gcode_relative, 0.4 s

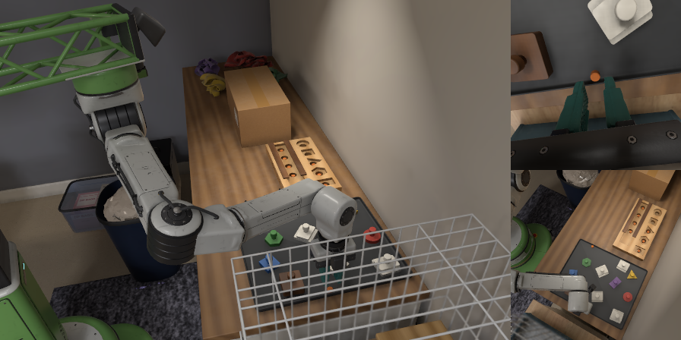R 654 -423 59, 0 0 -100, 96 -29 0, 24. Base. Camera 213 -927 852, 38 73 -57, 86 -50 -7

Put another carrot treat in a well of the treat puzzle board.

G91 G1 X-0.9 Y0.5 Z-28.6
